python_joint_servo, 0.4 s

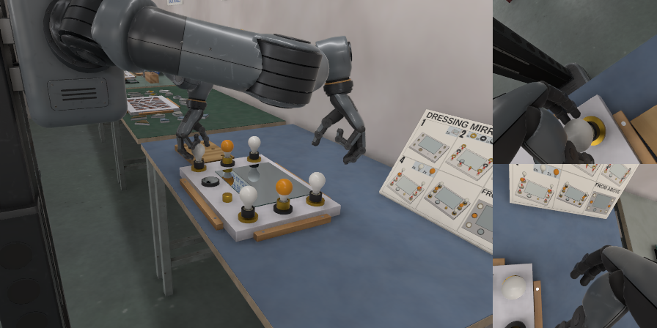R joints 60 56 -62 101 66 -94 95, 587 -188 215, -35 21 -91, 67 -63 -40, 68, tips 16 5 124, 27 89 125, 6 89 124, -13 40 66. L joints 55 85 -84 133 85 -65 -117, 393 256 104, 42 -3 -91, 90 13 41, 54, tips 17 -12 124, 27 -81 125, 6 -82 125, -13 -40 66. Torso joints 742. Base. Camera 20 -869 507, 41 84 -36, 90 -44 1
right.servo_j([1.051, 0.970, -1.074, 1.755, 1.153, -1.643, 1.664])
right.gripper.move(0.068)
right.move_thumb(0.016, 0.005, 0.124)
right.move_index(0.027, 0.089, 0.125)
right.move_middle(0.006, 0.089, 0.124)
right.move_ring(-0.013, 0.040, 0.066)
left.servo_j([0.963, 1.480, -1.467, 2.313, 1.478, -1.131, -2.037])
left.gripper.move(0.054)
left.move_thumb(0.017, -0.012, 0.124)
left.move_index(0.027, -0.081, 0.125)
left.move_middle(0.006, -0.082, 0.125)
left.move_ring(-0.013, -0.040, 0.066)
torso.move(0.742)
base.move(0.000, 0.000, 0.000)

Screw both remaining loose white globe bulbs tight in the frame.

right.servo_j([1.051, 0.970, -1.070, 1.755, 1.154, -1.646, 1.663])
right.gripper.move(0.067)
right.move_middle(0.006, 0.089, 0.125)
right.move_ring(-0.013, 0.040, 0.067)
left.servo_j([0.922, 1.517, -1.443, 2.326, 1.423, -0.932, -1.212])
left.move_index(0.027, -0.082, 0.125)
torso.move(0.741)
